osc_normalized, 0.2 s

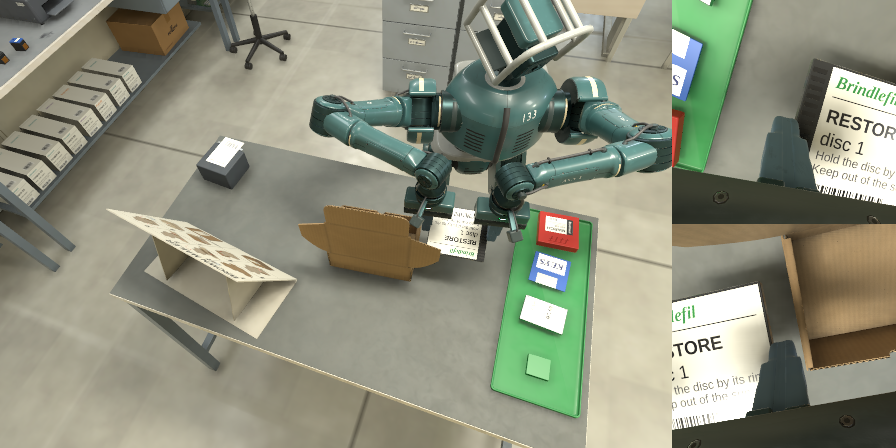R 401 -195 152, 0 1 -100, -14 -99 -1, 0. L 426 -39 154, 0 -1 -100, -10 -100 1, 0. Base. Camera 1006 -276 1059, -55 -14 -83, -10 99 -9

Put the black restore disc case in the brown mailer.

[0.000, 0.000, 0.000, 0.000, 0.000, 0.000, 0.99, 0.000, 0.000, 0.000, 0.000, 0.000, 0.000, 0.99, -0.011, -0.027, -0.003]
